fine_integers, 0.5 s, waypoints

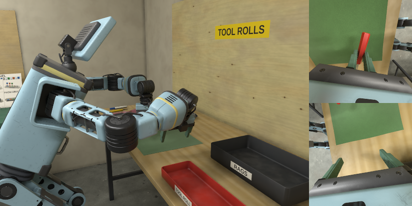R 516 -340 103, 1 47 -88, 100 -1 1, 110. L 492 -66 73, 0 1 -100, -94 33 0, 19. Base. Camera 51 -1236 501, 37 90 -24, 92 -39 -2
51612,-34007,10290,-19535,-19501,-5047,11000,49247,-6609,7256,-18193,25582,93,1889,0,0,0

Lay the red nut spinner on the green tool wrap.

51614,-34006,10300,-19586,-19600,-5179,11000,49922,-12083,5220,-21392,22994,0,1298,62,34,-3
